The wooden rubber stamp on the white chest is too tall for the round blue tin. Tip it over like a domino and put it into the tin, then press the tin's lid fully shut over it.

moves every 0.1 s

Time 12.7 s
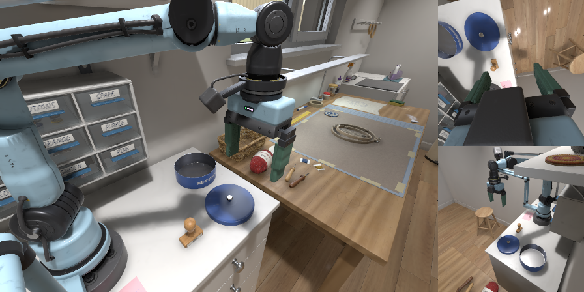C532 R513556322500600500569500428094

hold
R496505501
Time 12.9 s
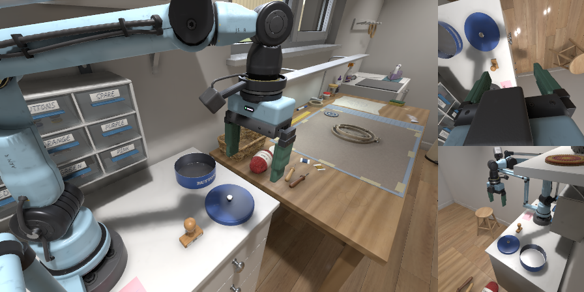C532 R513556322500600500569500428094

R490512501
R481524503
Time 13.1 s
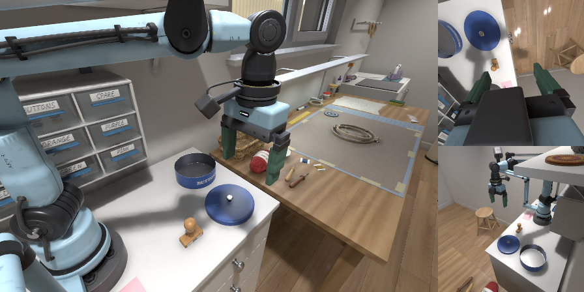C532 R511559322500600500569500428094

R472535504
R466543505
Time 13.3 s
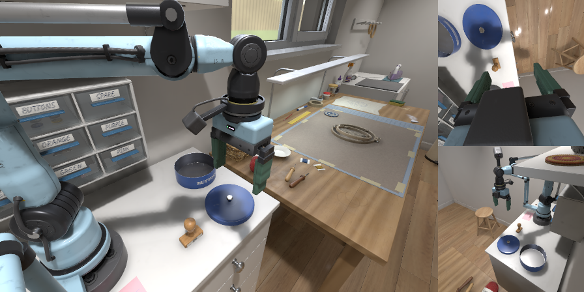C532 R505567323501600500569499428094

R463546505
R463547505500499501500
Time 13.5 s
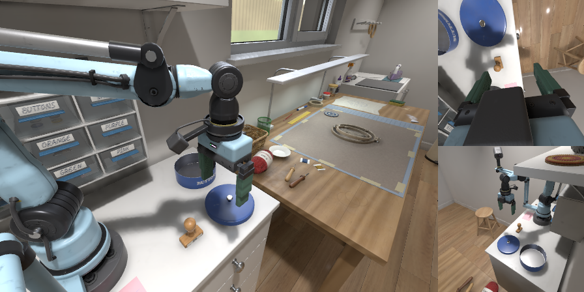C532 R498576324501600500569499428094

R463547505
R464546505
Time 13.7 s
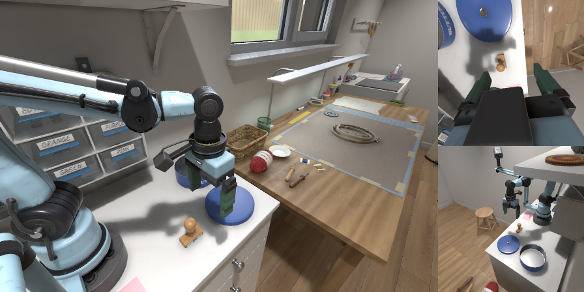C532 R491586325500600500570500428094

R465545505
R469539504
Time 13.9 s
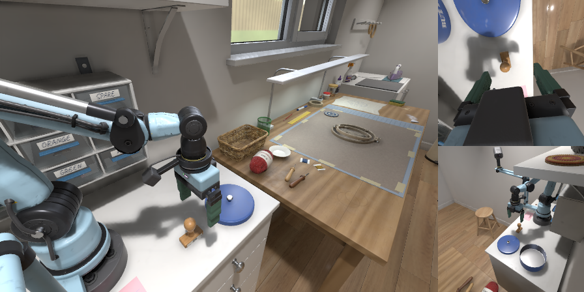C532 R484595326500600500570500428094

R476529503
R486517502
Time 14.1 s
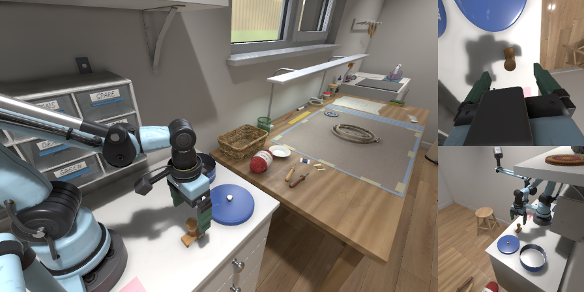C532 R479600326500600500570500428094

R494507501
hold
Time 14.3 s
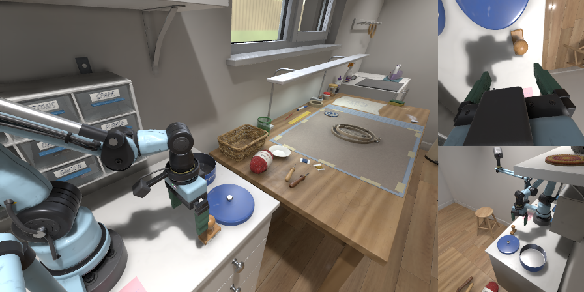C532 R479601327500600500570500428094

hold
R501500500
R506500501500499500500
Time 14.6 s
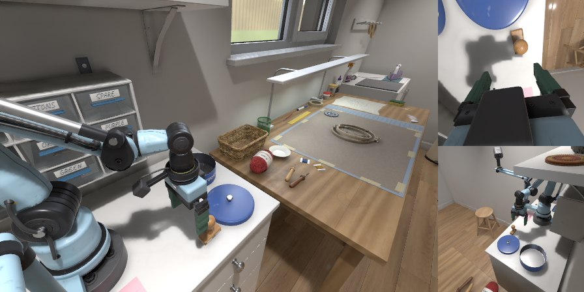C532 R479601327500600500570500428094

R512500502500498500500
R522500504500497500500
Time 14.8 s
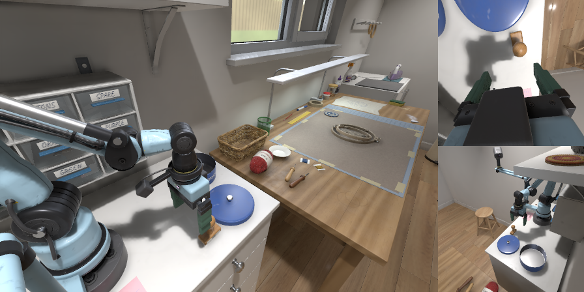C532 R480601327500600500570500429094

R528500505
R527500505500498500500
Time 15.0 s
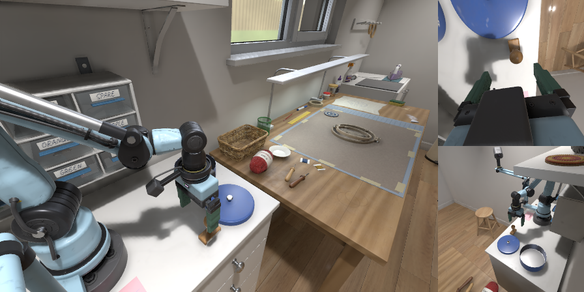C532 R484601328500600500572500430094

R519500503500498500500
R510500501
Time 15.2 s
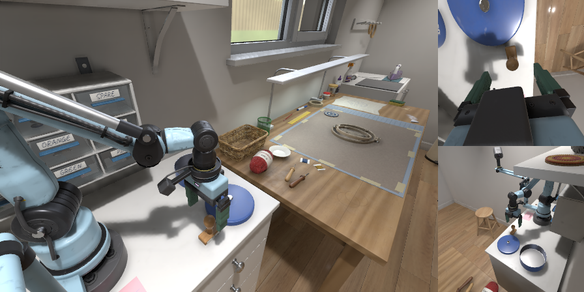C532 R490601329499600500572500431094

hold
hold
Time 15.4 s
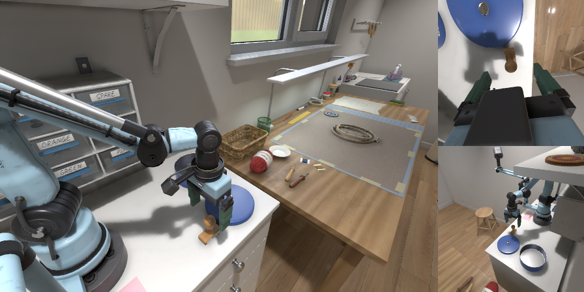C532 R491601329499600500573500432094

hold
R499511501
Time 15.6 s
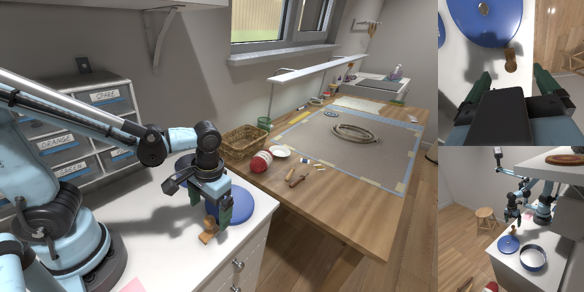C532 R491601329499600500573500432094

R498523502
R496534503
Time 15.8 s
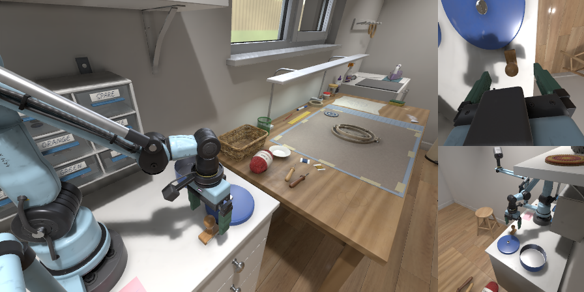C532 R491607329500600500573500432094

R495535505
R492528507
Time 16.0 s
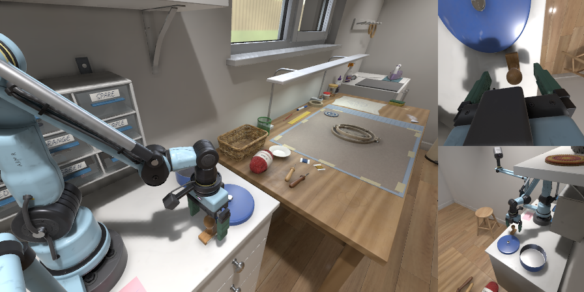C532 R490614330500600500573500432094

R490517509
R489502510
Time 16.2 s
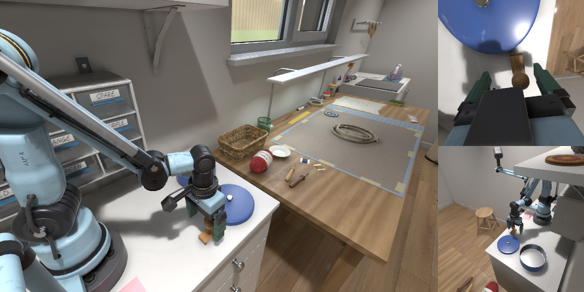C532 R488616332500600500573500432094

R488490511
R487484512
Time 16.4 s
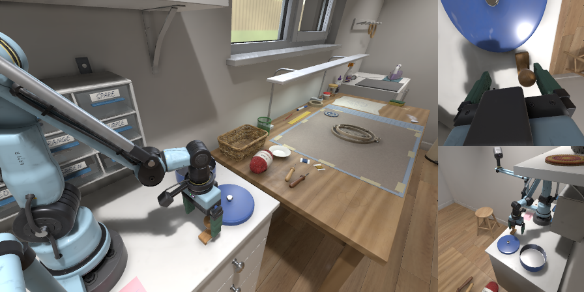C532 R485614334500600500573500432094

R487483512
R487486513
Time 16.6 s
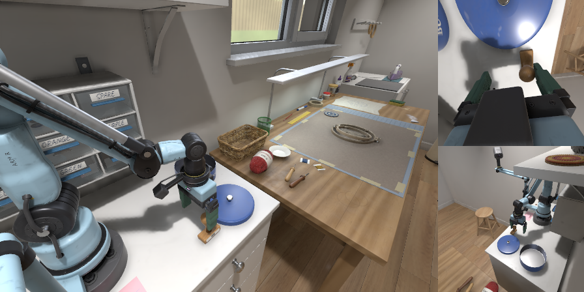C532 R483611336500600500573500432094

R487491512
R489496511
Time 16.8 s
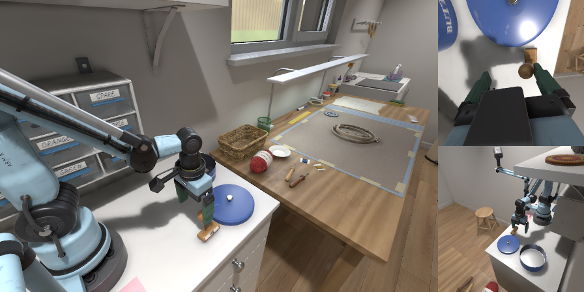C532 R480609339500600500573500432094

R492500507
R499503501
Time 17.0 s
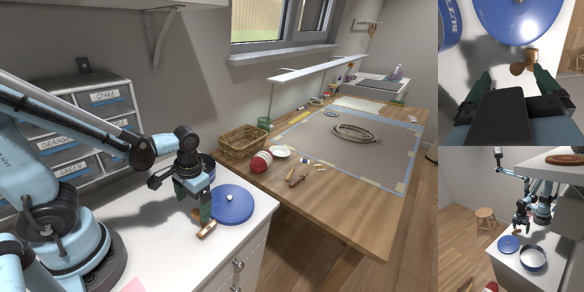C532 R479609340500600500573500432094

R506505494
R510508491
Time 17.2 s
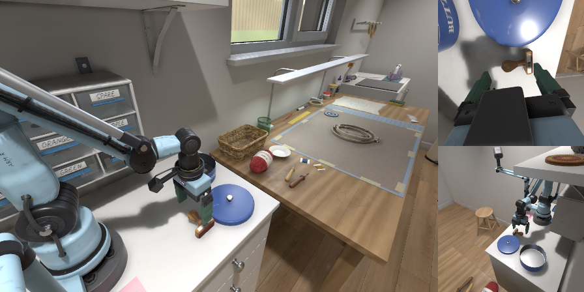C532 R480610339500600500573500432094

R510509490
R506507494
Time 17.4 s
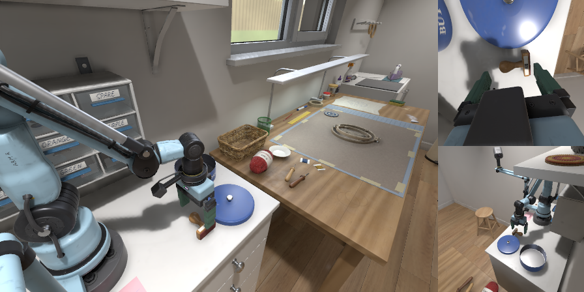C532 R482612337499600500573500432094

hold
R501500500
hold
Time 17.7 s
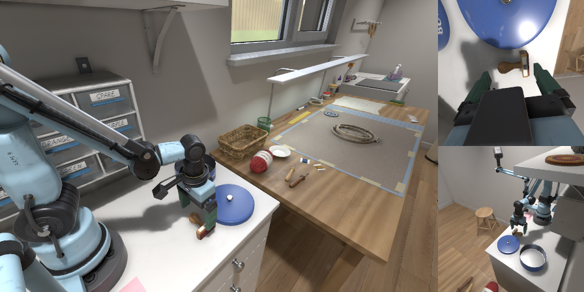C532 R483612337500600500573500432094

hold
R500508499
R501517499
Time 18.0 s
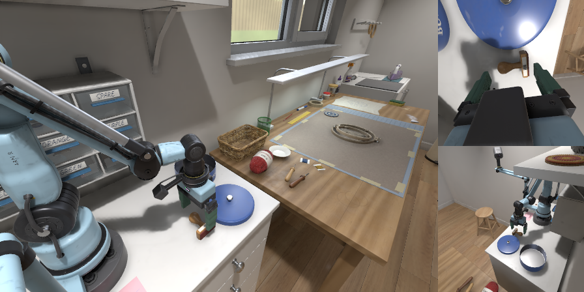C532 R483612337500600500573500432094

R501522499
R501521499500500500460
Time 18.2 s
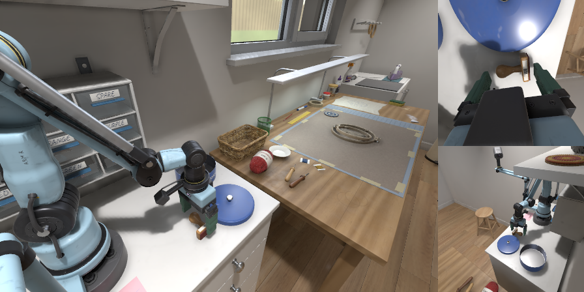C532 R483617337500600500573500432094

R501515499500500500460
R501508500500500500460
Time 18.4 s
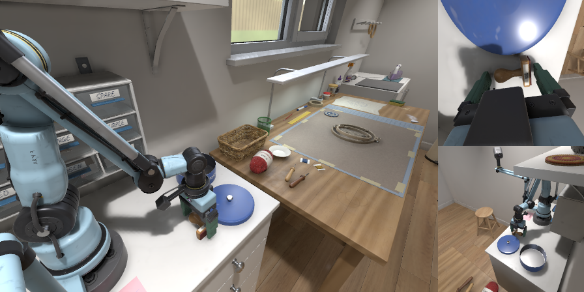C532 R483621336500600500573500432094

R500502500
hold
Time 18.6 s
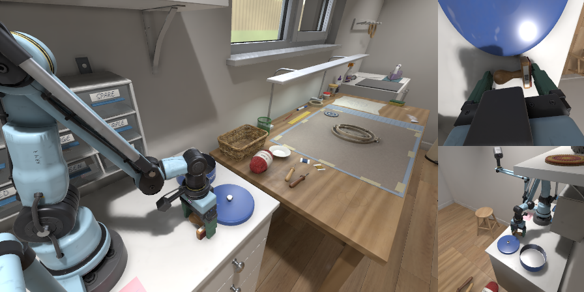C532 R483622336500600500573500432079

R500500500500500500460
R500500500500500500490
R500500500500500500490
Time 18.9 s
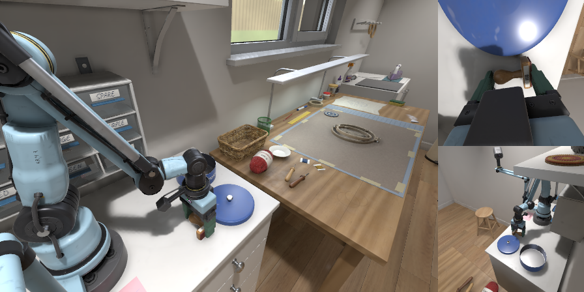C532 R483622336500600500573500432077

R500500500500500500490
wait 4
R500490500
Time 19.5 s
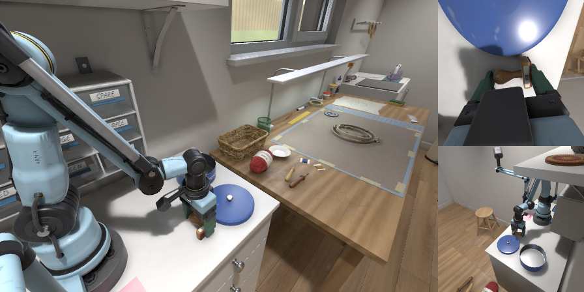C532 R483622336500600500573500432077

R500478502
R498463509
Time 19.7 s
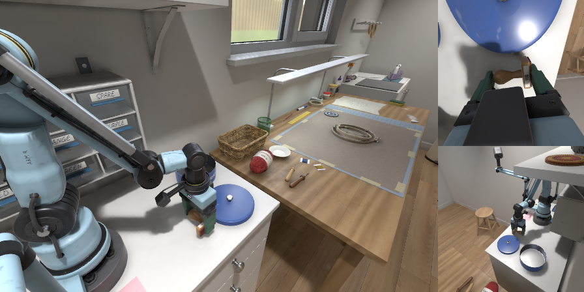C532 R483616337500600500573500432077

R497456519
R494462534
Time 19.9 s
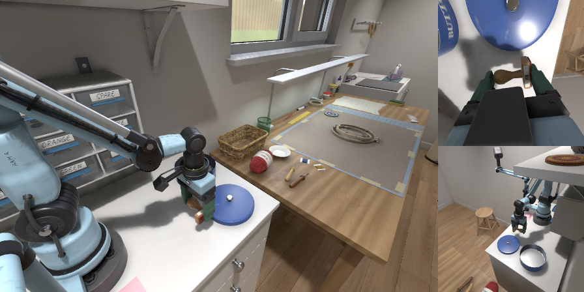C532 R482607341500600499573500432077

R493475548
R492490557
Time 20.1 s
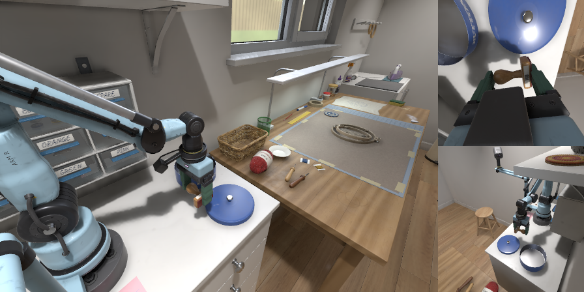C532 R481603351500600499573500432077

R491498560
R491502560
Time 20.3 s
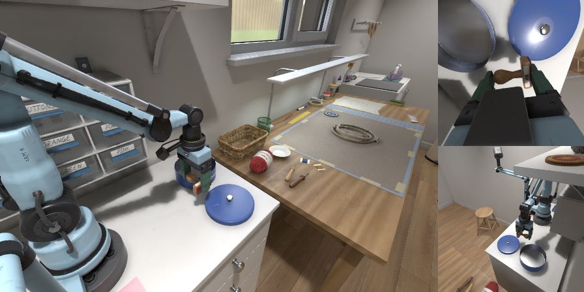C532 R480603360500600499573500432077

R491502561
R491503560
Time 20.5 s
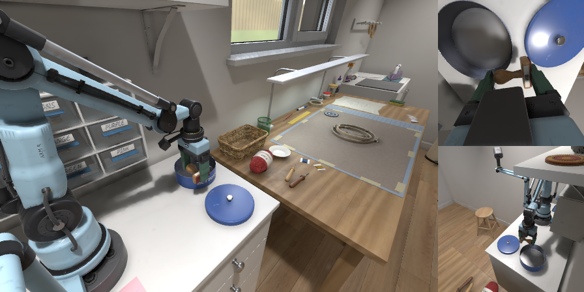C532 R477603374500600499573500432077

R491503558
R493503548
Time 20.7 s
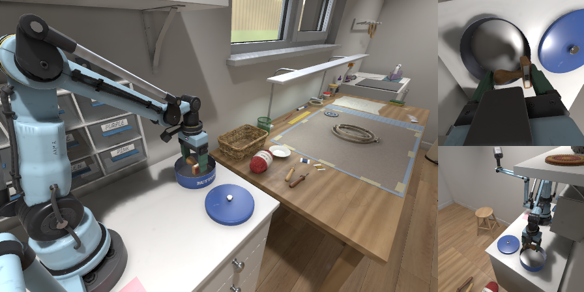C532 R476604383500600499573500432077

R495502534
R497501519
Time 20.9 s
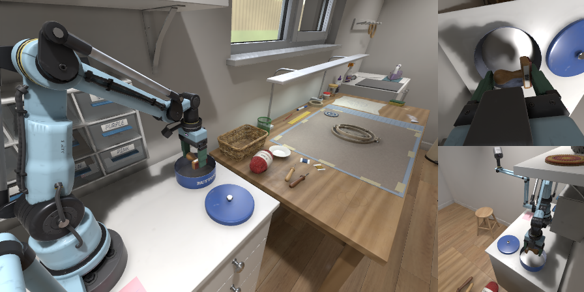C532 R475604391500600499573500432077

hold
hold
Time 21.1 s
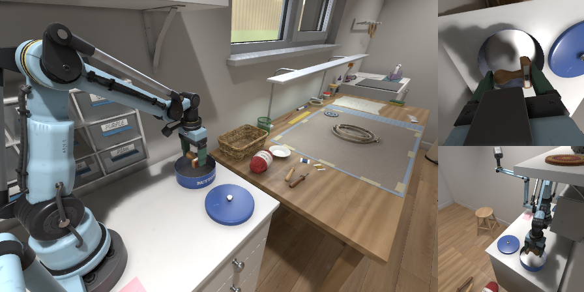C532 R475604392500600500573500432077

hold
R500510500
R500521500
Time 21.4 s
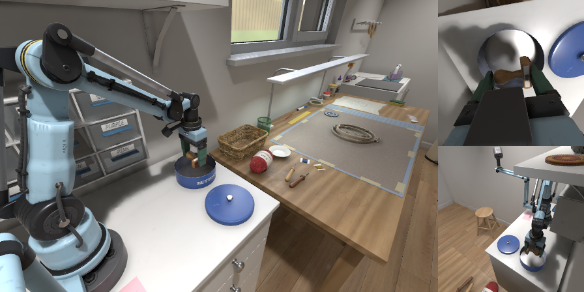C532 R475604392500600500573500432077

R501533500
R501538500
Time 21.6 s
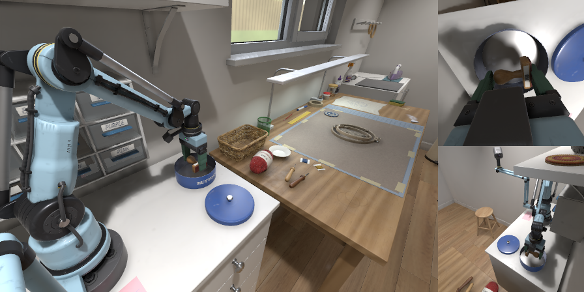C532 R475611392500600500573500432077

R500532500
R500520500500500500514
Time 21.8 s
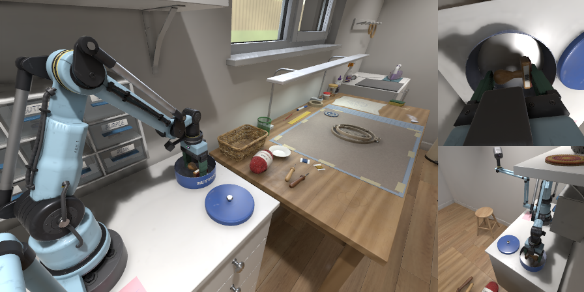C532 R475617392500600500573500432077

R500508500
hold
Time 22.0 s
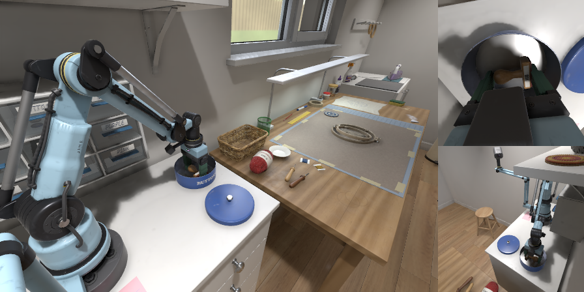C532 R475621392500600500573500432077

hold
hold
hold
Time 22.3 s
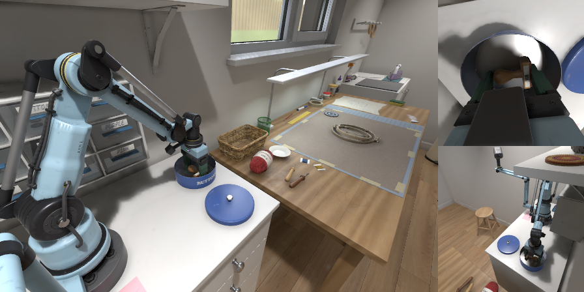C532 R475621392500600500573500432077

hold
hold
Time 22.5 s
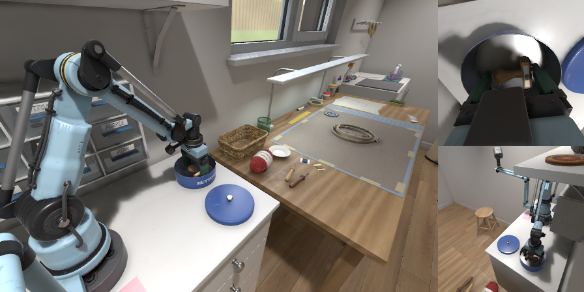C532 R475620392500600500573500432091

hold
hold
R500491500
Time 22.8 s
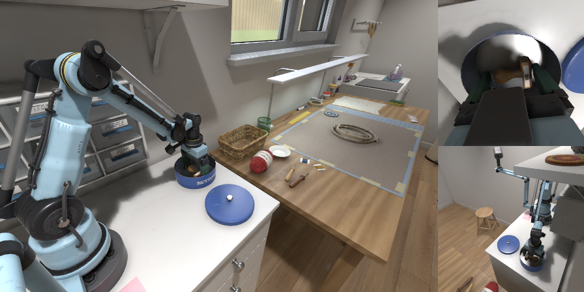C532 R475620392500600500573500432091

R500479500
R501463498
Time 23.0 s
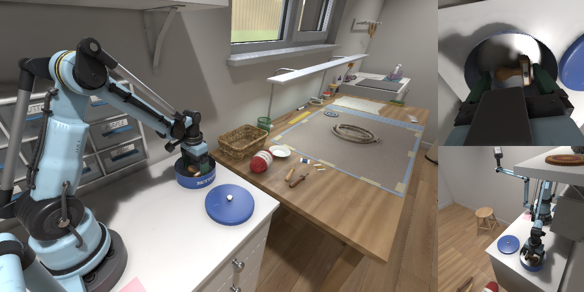C532 R475617392500600500573500432091

R505455494500500500460
R517464481500500500460
